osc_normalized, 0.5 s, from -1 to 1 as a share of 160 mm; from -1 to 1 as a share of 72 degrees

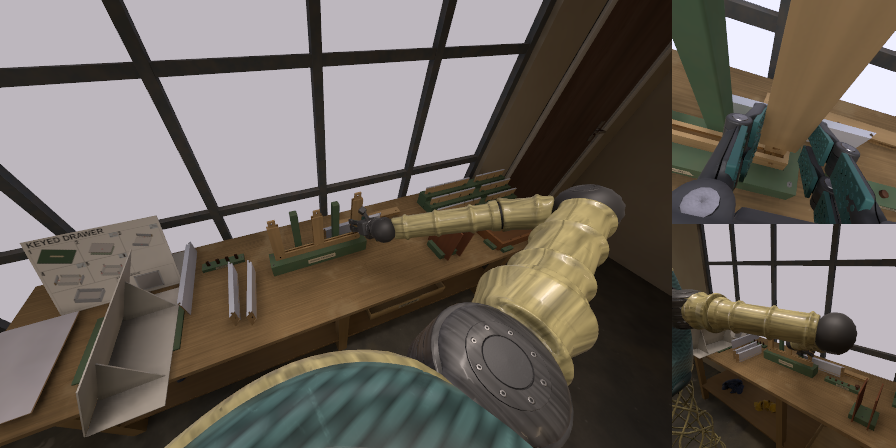R 618 -578 996, 78 -24 -58, -31 -95 -1, 44. Base. Head -39 43. Camera 115 -53 1671, 57 -45 -68, -62 -78 0

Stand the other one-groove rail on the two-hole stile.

[-0.002, 0.000, -0.139, -0.009, -0.001, 0.000, 0.38, 0.000, 0.000, 0.000, 0.000, 0.000]
